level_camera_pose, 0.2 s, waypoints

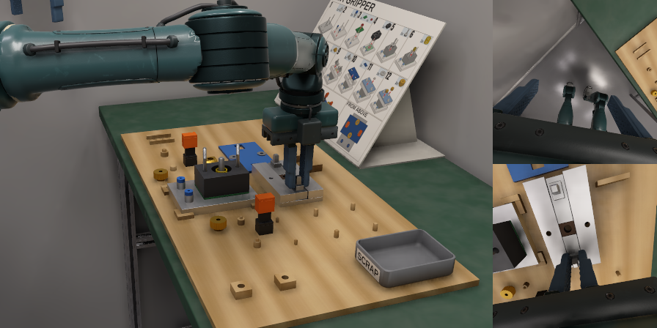R 89 438 946, 0 100 0, 94 0 34, 14. L -402 229 1250, 0 100 0, 82 0 -57, 110. Base. Camera 484, 1 40 92, 100 -1 0
R522609487500600500594500534014 L399557563500600500582500443110 B500500500

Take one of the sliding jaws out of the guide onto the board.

R522609487500600500594500534004
